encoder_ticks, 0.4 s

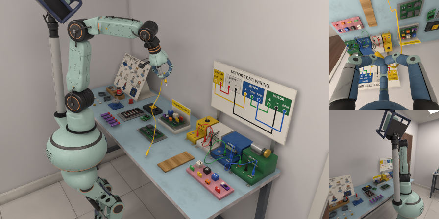R joints 54 0 90 20 75 -106, 332 -312 473, 32 -1 -95, 62 76 20, 1, tips 0 -7 130, 9 3 133, -8 4 133. Torso joints 299. Base. Camera -390 -1388 998, 49 73 -48, 83 -56 -2
2662,2046,3076,2280,2899,843,1,0,-7,130,9,3,133,-8,4,133,299,0,0,2048

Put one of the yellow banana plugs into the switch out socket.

2587,2116,3106,2366,2726,1006,0,0,-4,129,0,0,127,1,0,126,299,0,0,2048
